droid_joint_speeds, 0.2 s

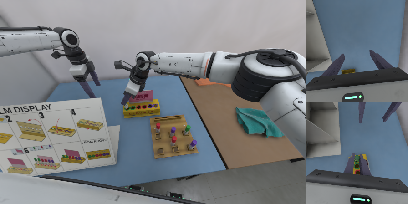R joints 96 -7 -105 61 -63 53 -31, 486 210 104, -1 50 -87, 100 2 0, 18. L joints 112 52 -121 78 106 -80 127, 530 390 119, 1 1 -100, 96 27 1, 102. Torso joints 331. Base. Head 8 48. Camera 148 11 499, 66 9 -74, 14 -99 0

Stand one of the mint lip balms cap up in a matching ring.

[-0.06, -0.02, -0.02, -0.04, -0.02, -0.03, -0.03, 0.88, 0.00, 0.00, 0.00, 0.00, 0.00, 0.00, 0.00, 0.21, 0.000, 0.000, 0.000, 0.00, 0.00, 0.00]
